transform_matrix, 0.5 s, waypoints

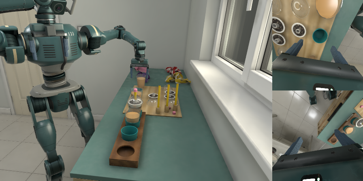R 350 -121 392, 0 0 -100, 0 100 0, 110. L 224 470 163, 0 0 -100, -74 -68 0, 95. Base. Camera 1137 -350 530, -71 61 -36, 65 76 1
right matrix: -1.000 0.000 -0.001 0.350 0.000 1.000 0.001 -0.121 0.001 0.001 -1.000 0.392; gripper: 0.110
left matrix: 0.675 -0.738 -0.001 0.224 -0.738 -0.675 -0.003 0.470 0.002 0.002 -1.000 0.163; gripper: 0.095
base: 0.000 0.000 0.000

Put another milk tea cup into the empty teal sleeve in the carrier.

right matrix: -1.000 0.000 0.000 0.350 0.000 1.000 0.000 -0.121 0.000 0.000 -1.000 0.392
left matrix: 0.670 -0.743 -0.002 0.084 -0.743 -0.670 -0.003 0.616 0.001 0.003 -1.000 0.149
